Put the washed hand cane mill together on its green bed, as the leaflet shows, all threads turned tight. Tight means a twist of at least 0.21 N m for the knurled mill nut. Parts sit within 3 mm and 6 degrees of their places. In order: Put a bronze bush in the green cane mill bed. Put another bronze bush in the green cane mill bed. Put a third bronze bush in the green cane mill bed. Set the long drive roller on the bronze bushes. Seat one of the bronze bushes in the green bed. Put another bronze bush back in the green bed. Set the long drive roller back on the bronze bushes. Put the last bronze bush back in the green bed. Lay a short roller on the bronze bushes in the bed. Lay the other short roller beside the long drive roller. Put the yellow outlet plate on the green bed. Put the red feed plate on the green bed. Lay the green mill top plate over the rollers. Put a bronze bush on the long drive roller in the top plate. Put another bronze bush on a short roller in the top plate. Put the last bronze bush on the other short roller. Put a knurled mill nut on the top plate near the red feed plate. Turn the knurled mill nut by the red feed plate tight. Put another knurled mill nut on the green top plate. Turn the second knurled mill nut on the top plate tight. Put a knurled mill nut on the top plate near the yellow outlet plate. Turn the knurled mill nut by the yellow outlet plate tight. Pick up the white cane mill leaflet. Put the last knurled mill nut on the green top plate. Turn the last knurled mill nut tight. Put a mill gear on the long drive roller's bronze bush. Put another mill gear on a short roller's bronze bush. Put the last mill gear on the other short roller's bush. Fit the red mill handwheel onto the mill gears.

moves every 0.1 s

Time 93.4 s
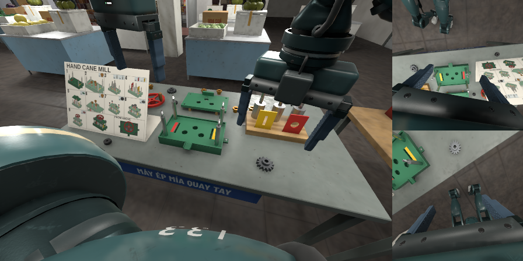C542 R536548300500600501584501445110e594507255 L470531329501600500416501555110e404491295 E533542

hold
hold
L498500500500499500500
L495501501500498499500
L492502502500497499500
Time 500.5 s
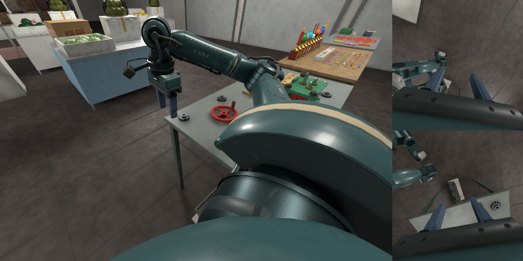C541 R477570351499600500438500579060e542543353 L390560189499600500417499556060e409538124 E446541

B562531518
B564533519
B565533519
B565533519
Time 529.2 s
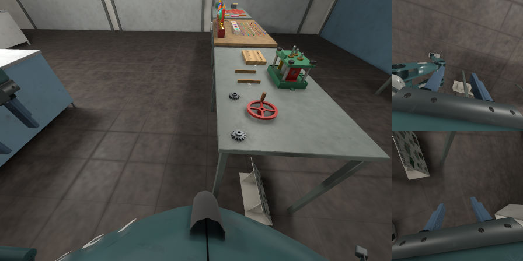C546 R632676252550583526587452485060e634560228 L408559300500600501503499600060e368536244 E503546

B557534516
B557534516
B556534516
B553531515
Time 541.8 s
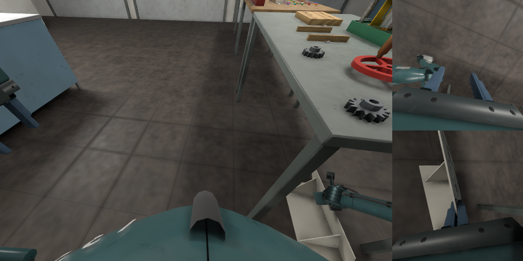C546 R651678313551582527586450486003e623572255 L408559300500600500503500600060e366536247 E503546

B495500500
B487500500
R500499500 B476501500
B467502500
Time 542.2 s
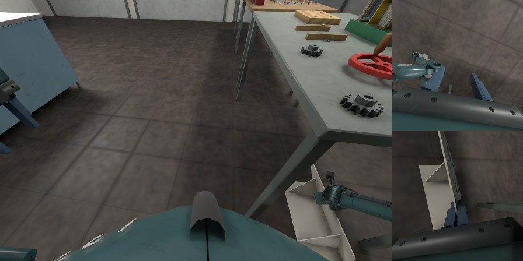C546 R651678313551582526586451487003e623572254 L408559300499600500503500600060e366536247 E503546

B458502500
B451502500
B444502500
B440502500
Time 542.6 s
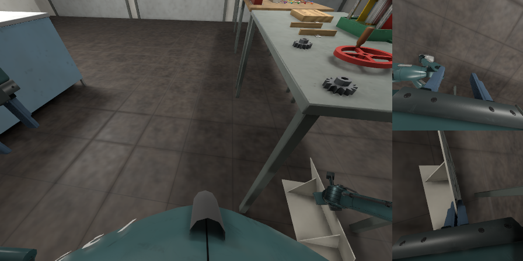C546 R651678313551582526586450487003e623572254 L408559300500600500503500600060e366536247 E503546

B435503500
B433503500
B432503500
B431503500
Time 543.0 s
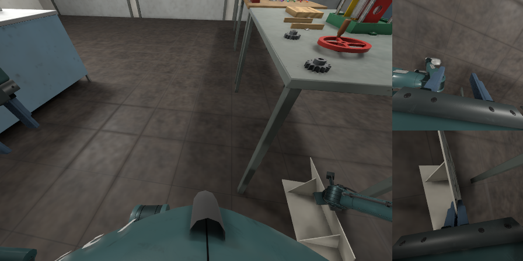C546 R651678313551582526586450487003e623572250 L408559300500600500503500600060e366536243 E503546

B434503500
R500499500500500499500 B436503499
B440502499
B445502500
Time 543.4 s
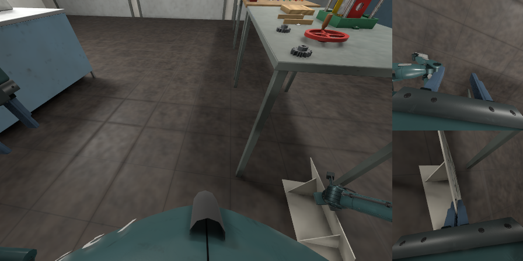C546 R651678313552581527586450486003e623572255 L408559300500600501503499600060e366536247 E503546

B453502500
B461502500
B469501500
R500500500 B478501500
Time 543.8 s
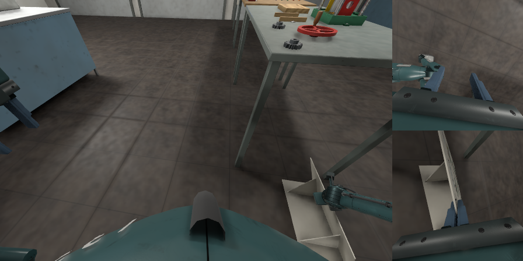C546 R651678313552581527586450486003e623572253 L408559300500600501503499600060e366536245 E503546

B487501500
hold
hold
hold
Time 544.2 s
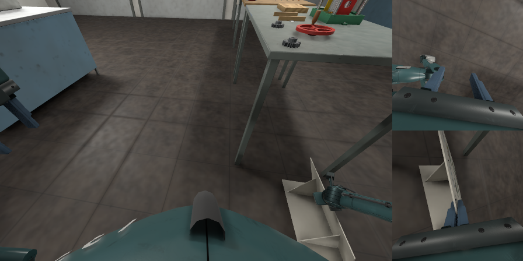C546 R651678313552581527586450486003e623572255 L408559300500600501503499600060e366536247 E503546

hold
hold
hold
R500496500 L500497500
R500493500e500493500 L500494500e500494500
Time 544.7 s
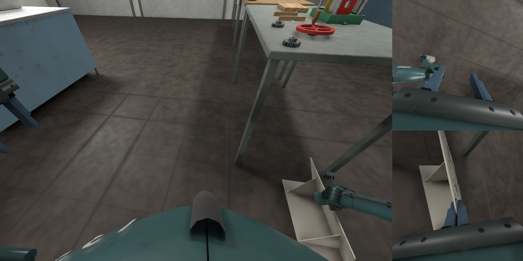C546 R651677313552581527586450487003e623572254 L408558300500600500503500600060e366536247 E503546

R500489500e499489500 L500490500e500489499
R500486500e499486500 L500487500e500485498
R500484500e500484500 L500484500e500483499
R500480500e501480500 L500481500e500481500
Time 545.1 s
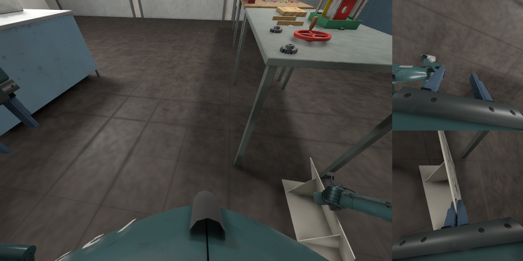C546 R651678313552581527586450487003e623573254 L409558300500600501503499600060e366537247 E503546

R500477500e502478498 L499478500e500481501
R501475500e503477497 L499476500e500481503
R500477499e502478498 L500478500e500482502
R500481500e500481500 L500482500e500482500
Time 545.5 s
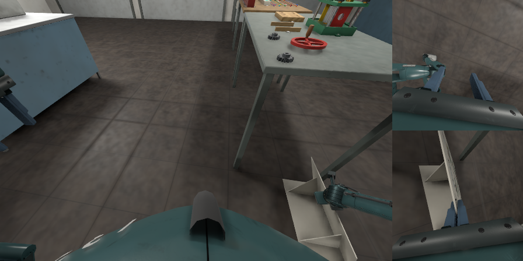C546 R651676313552581527586450486003e624572254 L408556300500600500502500600060e366537248 E503546

R500481500e499481500 L500483500e500481500
R500480500e499480500 L500481500e500480499
R500478500e500478500 L500479499e500479500
R500479500e500479500 L500479500e500479499
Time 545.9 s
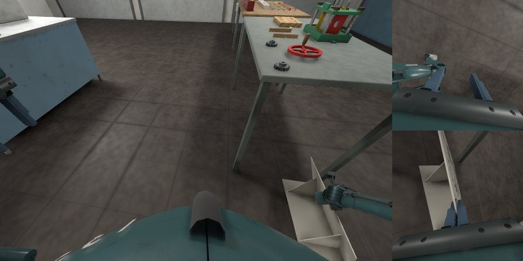C546 R651676313552581527586450487003e624572254 L408557300499600500503500600060e366537248 E503546

R500478500e501479499 L500480500e500480500
R500480500e500480499 L500481500e500481500
R500480500e500480500 L500481500e500480500
R500481500e500481500 L500481500e500480500
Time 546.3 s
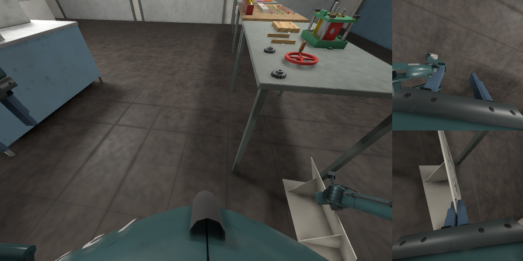C546 R651676313552581527586450486003e624571254 L409557300500600500503500600060e366536248 E503546

R500480500e500481500 L500481500e500482500
R500479500e500480500 L500481500e500482500
R500480500e500480500 L499481500e500480499
R500480500e500481500 L500480500e500480499
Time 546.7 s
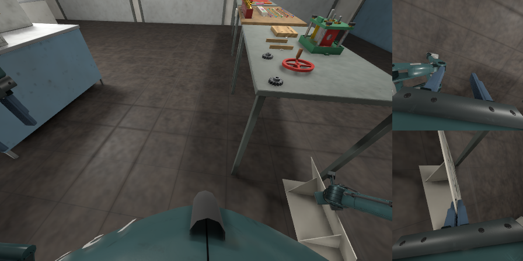C546 R651676313552581527586450486003e624572254 L408557300500600500503500600060e366537248 E503546

R500480500e500481499 L500480499e500481500
R500479500e500480499 L500481499e500481500
R500479500e500480500 L500481500e500480500
R500480500e500480500 L500481500e500480500
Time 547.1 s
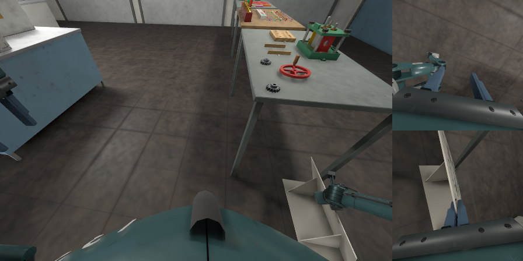C546 R651676313552581527586450486003e624572254 L409557300500600500503500600060e366537248 E503546

R500480500e500480500 L500480500e500481500
R500480500e500480500 L499481500e500481500
R500480500e500480500 L499482500e500481500
R501481500e500481500 L500482500e500481499
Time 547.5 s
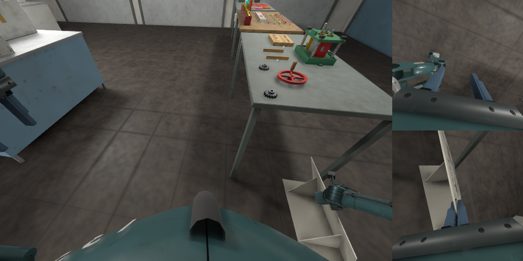C546 R651676313552581527586450486003e624572254 L408557300500600500503500600060e366537248 E503546

R500481500e500481500 L500481500e500481500
R500481500e500481500 L500481500e500481500
R500481500e500482500 L500483500e500482500
R500481500e500482500 L500483500e500482499
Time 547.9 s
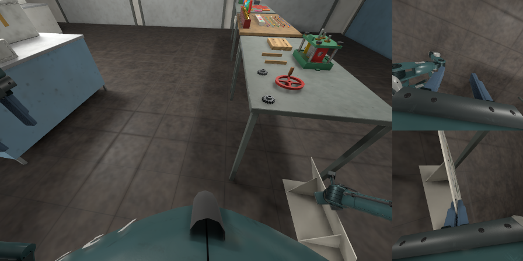C546 R651676313552581527586450486003e624572254 L408557300500600500503500600060e366537248 E503546

R500480500e500481500 L500481500e500482500
R500480500e500481500 L500480500e500481500
R500480500e500481500 L500481500e500481500
R500480500e500481499 L499481500e500481500
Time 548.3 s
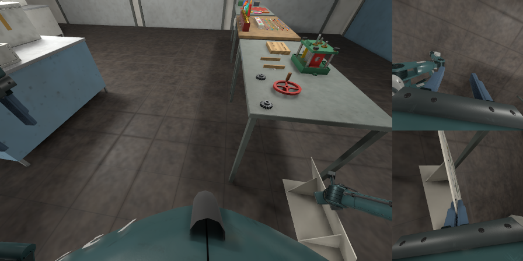C546 R651676313552581527586450486003e624571254 L409557300500600501503499600060e366536248 E503546

R500480500e500480500 L499481500e500481500
R500480500e500481500 L500481500e500481499
R500481500e500481500 L500482500e500481500
R500481500e500481500 L500482499e500482500
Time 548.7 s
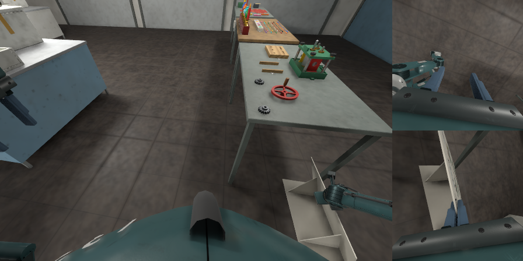C546 R651676313552581527586450487003e624572254 L408557300500600500503500600060e366537248 E503546

R500481500e500481500 L500482499e500482499
R500483500e499483500 L500484500e500481499
R500486500e497485502 L500487500e500482497
R500490500e497489502 L499491500e500487497
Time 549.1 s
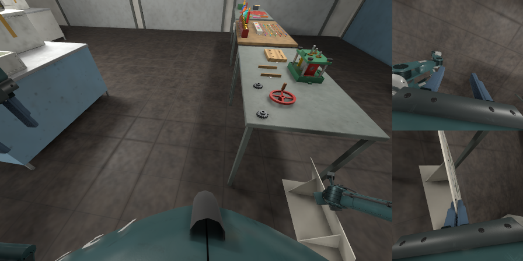C546 R651678313551581527586450486003e623573254 L409558300500600500503500600060e366537247 E503546

R500493500e499494501 L499495500e500493499
Le500498500
hold
L500499500
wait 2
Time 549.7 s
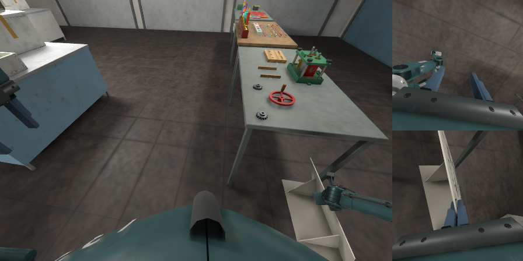C546 R651678313552581527586450486003e623572255 L408559300500600500503500600060e366536247 E503546

R501489500
R503478499
R505465499
R505457500
